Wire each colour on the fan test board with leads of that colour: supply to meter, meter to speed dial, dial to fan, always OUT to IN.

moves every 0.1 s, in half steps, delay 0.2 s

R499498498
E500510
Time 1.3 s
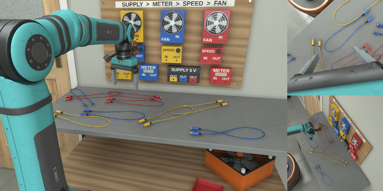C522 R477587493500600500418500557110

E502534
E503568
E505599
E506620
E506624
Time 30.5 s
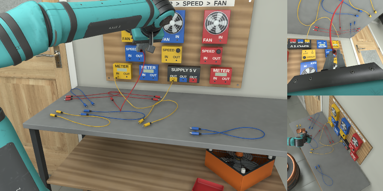C522 R497545483477565572405499470011

R604580581502530498500
R599582582502526498500
R597584584500522498500
R596584585500520500500
R593584587500520500500
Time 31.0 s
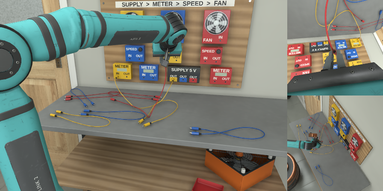C522 R522562500496565576400500495011

R592584587502520500500
R590584590501518498500
R588584591499516498500
R586582594499516498500
R584580593500514500500
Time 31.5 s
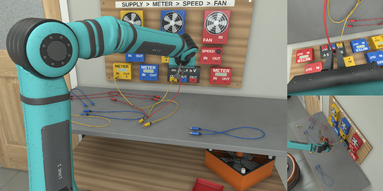C522 R543581520507565575401499510011

R577574592502514499500
R568566591502512499500
R550550579501508497500
R534534564
R518516538
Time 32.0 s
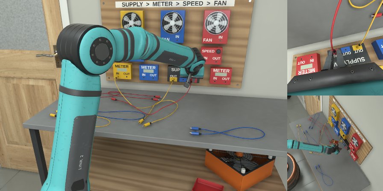C522 R562598541515566574402499521011

hold
hold
hold
hold
hold
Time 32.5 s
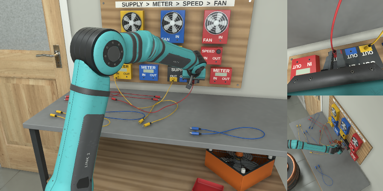C522 R565601547516565574402500521011

hold
R497496499
R496496500
R496496502500502500500
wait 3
R498498505500498500500
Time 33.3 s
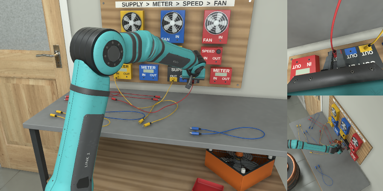C522 R565601548517565574403500522011

R500500513
R502500517
R503498516
R503496516
R502496519
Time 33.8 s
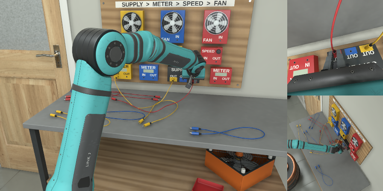C522 R565602550516566574402500521011

R503498521
R502498519
R502498517
hold
hold
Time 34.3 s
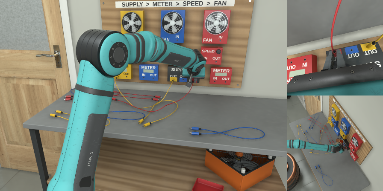C522 R566602554516566573402500521011

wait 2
R498498501
R496498493
hold
R496498493
hold
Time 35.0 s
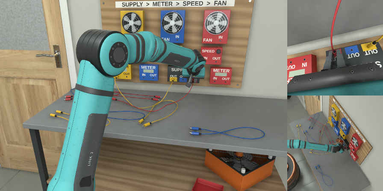C522 R566602554517565574402500522011

hold
R497496499500500500500
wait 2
R498496496
R499498498
hold
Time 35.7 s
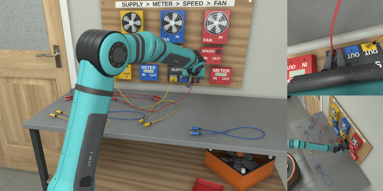C522 R566602554517565574402500522011

hold
hold
R499498498500500500513
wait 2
R497496499
R495492494
R486474476498498501500
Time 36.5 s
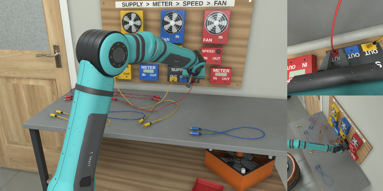C522 R566602554517565574402500522024

R472456456498496501500
R443442441500488500500
R412448440500482500500
R381462451500474500500
R361478463500470500500
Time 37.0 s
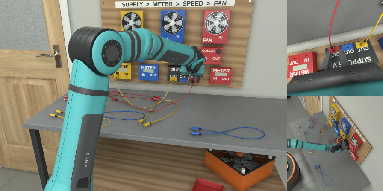C522 R561596547514565574402500519024

R350494475500466500500
R347500481500464500500
R346508487498464501500
R345512491498464500500
R346516495498464502500
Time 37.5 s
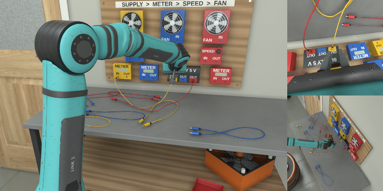C522 R531591539497565576400501496024

R345518499500464502500
R346522502500466502500
R346526506500466500500
R349528508500464500500
R352534511500464502500
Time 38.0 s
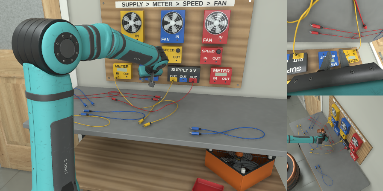C522 R497595538477566572405501470024

R364540513500466502500
R378548511500472502500
R412552508499478502500
R446548505
R476532502500492500500
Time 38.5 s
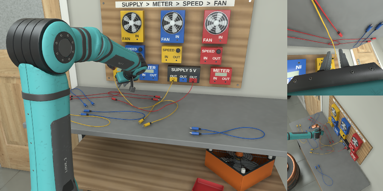C522 R465604541460566564415501447024

hold
hold
hold
hold
hold
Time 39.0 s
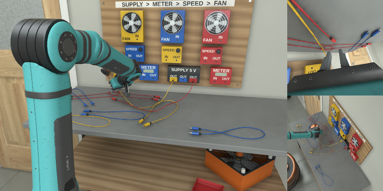C522 R458610542456566561419500441024

hold
R501498498
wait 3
R497510503
R494522508
R493536512501502503500
R494542510
R496542505
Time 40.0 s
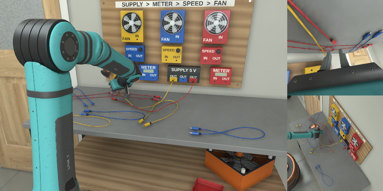C522 R457613543456566561419500441024

R497536501
R499526497
R499516497
hold
hold
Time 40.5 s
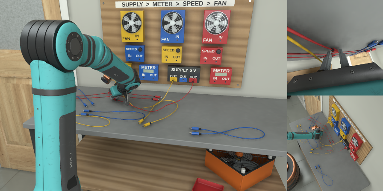C522 R456622544456565562419500442024

hold
R501498498500500500476
hold
hold
hold
hold
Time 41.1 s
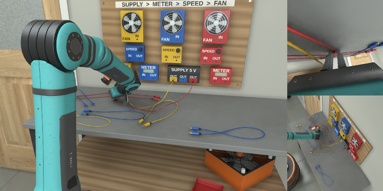C522 R456623544456565562419500442012

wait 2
R512470492501502498500
R525442486501504498500
R555418477500510500500
R584416472500516500500
R614424470500522500500
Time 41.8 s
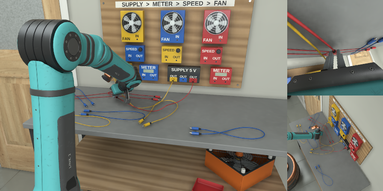C522 R459617543457565563418500443012

R631434469500526500500
R643448470500528500500
R648456473500528500500
R651462474500528498500
R653468474500530498500
